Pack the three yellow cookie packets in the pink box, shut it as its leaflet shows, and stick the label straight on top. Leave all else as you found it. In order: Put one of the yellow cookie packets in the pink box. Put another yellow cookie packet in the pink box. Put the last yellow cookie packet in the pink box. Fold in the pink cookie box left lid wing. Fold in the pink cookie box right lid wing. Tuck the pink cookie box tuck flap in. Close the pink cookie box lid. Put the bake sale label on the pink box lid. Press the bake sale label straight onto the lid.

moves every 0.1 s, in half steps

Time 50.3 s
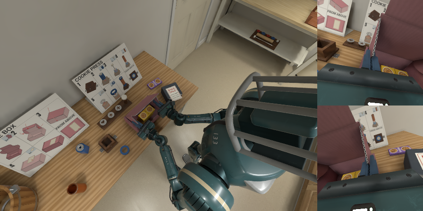C563 R501723370430514570571503570002e614717337 L469723333422514561561496579002e536718228

hold
L505510504
hold
R497504495498496499540
R497504495498496499540
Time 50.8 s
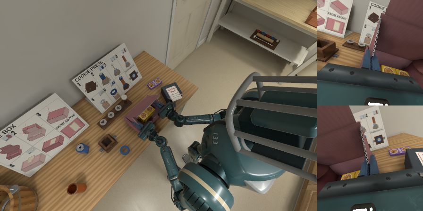C563 R501724369429512570570504571009e615717337 L469724333422511561561495579002e537718228

R498504499498498499537
L503510503496502499500
hold
L503510503
hold
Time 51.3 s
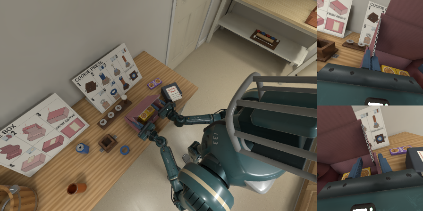C563 R501724369429512569570504572046e615717337 L469724333422511562562496579002e537718228

R500500500
R503500497
R516498484 L501510503496504501500
R533494471 L501510503496506501500
R546490460501498498500 L500510500493506502500
R552484462503498497500 L500510500494506500500
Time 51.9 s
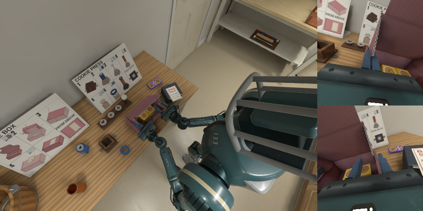C563 R507723363428513568569504572046e621718334 L469724333424511564564498577002e535718226

R554468488505494491500 L500510500494506500500
R555448520508488482500e557480550 L500510500493506502500
R546432546514482471500e547468589 L500510500493506502500
R529422553519476460500e527456614 L500510500494506500500
R504418547525468449500e491442634
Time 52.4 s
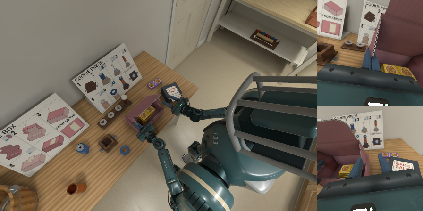C563 R519709368424522561558483580046e633711350 L469724332427511567568501574002e532717224

R483420541528460440500e456426643 L502510501496502499500
R471424537530458434500e433414636
R471426533530458432500
R467428523530458434500
R463434516529458436500
